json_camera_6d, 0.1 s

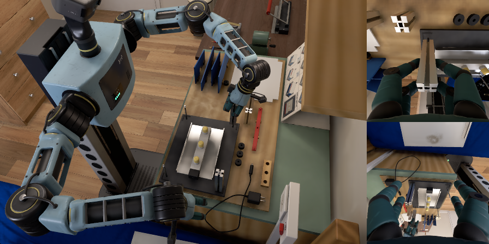R 0 242 808, 14 32 94, -98 -9 18, 100, tips 18 -58 131, 19 58 131, -19 58 131, -19 -58 131. L 180 -51 1094, -24 50 83, -28 79 -55, 18, tips 18 17 129, 19 -18 130, -19 -5 129, -19 5 130. Base. Camera 1793, -9 -60 -79
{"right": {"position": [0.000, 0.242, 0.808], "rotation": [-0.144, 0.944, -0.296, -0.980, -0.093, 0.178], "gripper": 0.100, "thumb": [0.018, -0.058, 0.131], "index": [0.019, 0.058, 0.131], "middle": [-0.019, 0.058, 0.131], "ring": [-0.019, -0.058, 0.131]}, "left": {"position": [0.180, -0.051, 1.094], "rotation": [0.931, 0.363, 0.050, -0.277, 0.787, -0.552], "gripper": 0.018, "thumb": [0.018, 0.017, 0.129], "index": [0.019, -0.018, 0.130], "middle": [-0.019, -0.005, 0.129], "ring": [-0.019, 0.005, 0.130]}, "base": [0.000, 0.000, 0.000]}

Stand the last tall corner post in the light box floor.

{"right": {"position": [0.000, 0.241, 0.808], "rotation": [-0.144, 0.944, -0.297, -0.980, -0.093, 0.178], "gripper": 0.099, "thumb": [0.019, -0.058, 0.131], "index": [0.019, 0.058, 0.131], "middle": [-0.019, 0.058, 0.131], "ring": [-0.019, -0.058, 0.131]}, "left": {"position": [0.181, -0.048, 1.097], "rotation": [0.931, 0.362, 0.050, -0.277, 0.787, -0.552], "gripper": 0.003, "thumb": [0.018, 0.002, 0.124], "index": [0.019, 0.007, 0.119], "middle": [-0.019, 0.016, 0.116], "ring": [-0.019, -0.016, 0.117]}, "base": [0.000, 0.000, 0.000]}
